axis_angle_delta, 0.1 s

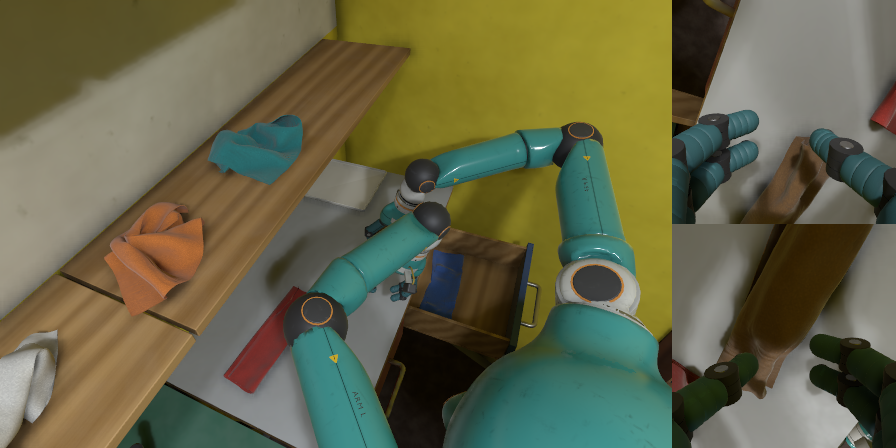R 503 -261 904, 26 22 -94, -74 -59 -34, 34, tips 0 -26 145, 12 25 147, -12 25 147. L 424 -161 905, 27 21 -94, 73 59 35, 34, tips 0 26 146, 12 -25 147, -12 -25 147. Base. Camera 116 267 1659, 50 -49 -71, -75 -66 -7

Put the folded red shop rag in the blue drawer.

right position: 0.0 0.0 0.0; rotation: 0.52 -0.84 -0.18 0.1; gripper: 3.4; thumb: 0.0 0.0 0.0; index: 0.0 0.0 0.0; middle: 0.0 0.0 0.0
left position: 0.0 0.0 0.0; rotation: 0.98 0.04 0.21 0.1; gripper: 3.4; thumb: 0.0 0.0 0.0; index: 0.0 0.0 0.0; middle: 0.0 0.0 0.0
base: -0.8 -0.8 4.5
